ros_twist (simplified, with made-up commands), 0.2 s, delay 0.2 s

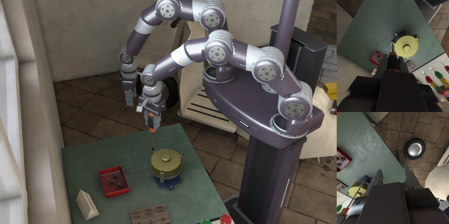R 340 -430 201, 0 0 -100, -66 -76 0, 60. L 380 -190 250, 0 -1 -100, -32 95 -1, 30. Base. Camera 979 790 1246, -44 -64 -63, -83 56 0

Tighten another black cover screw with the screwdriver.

right_twist: {linear: {x: 0.000, y: 0.000, z: 0.000}, angular: {x: 0.00, y: 0.00, z: 0.00}}
right_gripper: {position: 0.060}
left_twist: {linear: {x: 0.001, y: -0.006, z: 0.002}, angular: {x: 0.01, y: -0.01, z: 2.24}}
left_gripper: {position: 0.020}
cmd_vel: {linear: {x: 0.000, y: 0.000}, angular: {z: 0.00}}
